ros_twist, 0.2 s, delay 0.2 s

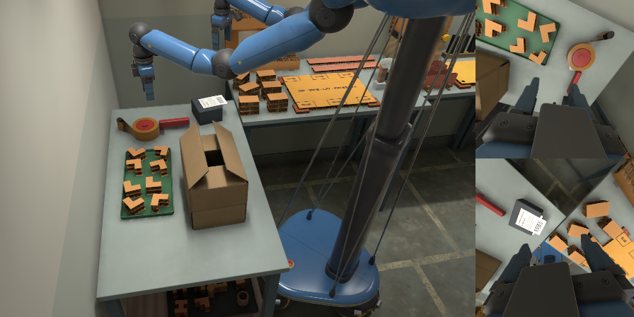R 674 -68 313, 0 0 -100, 18 -98 0, 94. L 670 366 269, 0 0 -100, 85 -53 0, 57. Base. Camera -330 1165 1048, 44 -61 -66, -79 -61 3

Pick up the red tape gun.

right_twist: {linear: {x: 0.000, y: 0.000, z: 0.000}, angular: {x: 0.00, y: 0.00, z: 0.00}}
right_gripper: {position: 0.094}
left_twist: {linear: {x: 0.000, y: 0.000, z: 0.000}, angular: {x: 0.00, y: 0.00, z: 0.00}}
left_gripper: {position: 0.057}
cmd_vel: {linear: {x: 0.050, y: -0.046}, angular: {z: -0.21}}
